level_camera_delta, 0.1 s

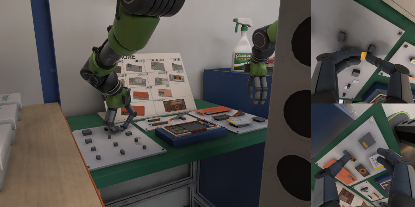R 375 184 844, 0 100 0, -5 0 -100, 65, tips 0 -42 146, 12 40 147, -12 40 147. L -122 271 753, 5 100 5, 70 -7 72, 9, tips 0 14 129, 12 -13 130, -12 -12 130. Base. Camera 271, 0 23 97, 100 2 0

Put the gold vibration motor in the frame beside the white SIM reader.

R500500500500500500501t500500500i500500500m500500500 L500501499500500500493t500495500i500504500m500504500 B500500500
